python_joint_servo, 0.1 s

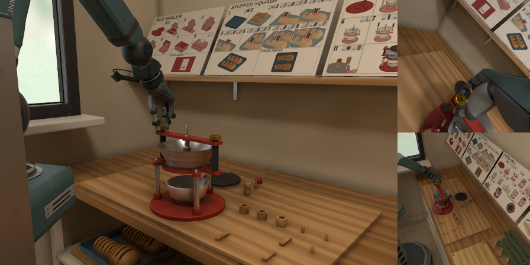R joints 29 6 127 10 0, 480 -219 224, 0 0 -100, 87 -49 0, 18, tips 13 24 124, 18 69 126, 7 44 69. Torso joints 650. Base. Camera -472 -365 382, 98 4 -18, 4 -100 0
arm.servo_j([0.512, 0.110, 2.213, 0.170, -0.001])
arm.gripper.move(0.018)
arm.move_thumb(0.013, 0.024, 0.124)
arm.move_index(0.018, 0.069, 0.126)
arm.move_middle(0.007, 0.044, 0.069)
torso.move(0.650)
base.move(0.000, 0.000, 0.000)

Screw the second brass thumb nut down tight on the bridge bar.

arm.gripper.move(0.009)
arm.move_thumb(-0.002, 0.031, 0.124)
arm.move_index(0.032, 0.062, 0.126)
